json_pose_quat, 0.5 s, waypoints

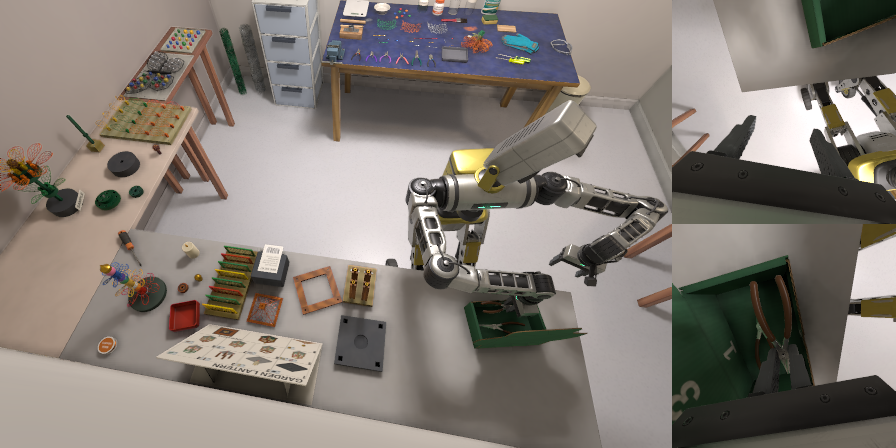R 399 65 114, 0 0 -100, -100 1 0, 14. L 290 271 166, -11 5 -99, -53 -85 1, 76. Base. Camera 691 -519 1232, -50 0 -86, 4 100 -2
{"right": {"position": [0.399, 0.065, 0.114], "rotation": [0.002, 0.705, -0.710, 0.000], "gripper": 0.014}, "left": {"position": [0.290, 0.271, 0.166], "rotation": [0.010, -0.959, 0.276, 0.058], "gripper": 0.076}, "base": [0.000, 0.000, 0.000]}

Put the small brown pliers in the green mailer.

{"right": {"position": [0.402, 0.074, 0.110], "rotation": [-0.003, 0.702, -0.712, 0.001], "gripper": 0.000}, "left": {"position": [0.272, 0.300, 0.172], "rotation": [0.013, -0.982, 0.173, 0.070]}}
